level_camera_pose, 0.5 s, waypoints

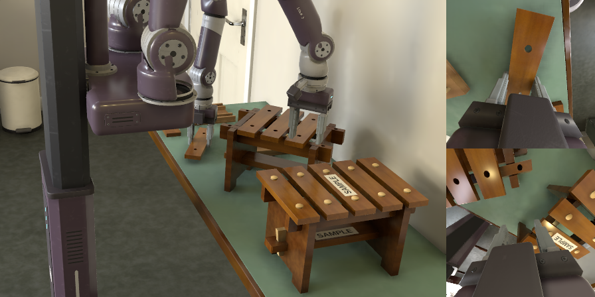R 229 589 1371, 0 100 1, 91 1 -42, 56. L -33 817 1811, 0 100 0, -98 0 17, 49. Base. Camera 842, 2 42 91, 100 -5 0
R557647593500600501591501458056 L492704703500600500402500517049 B500500500

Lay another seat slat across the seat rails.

L501661688499600500405499530039
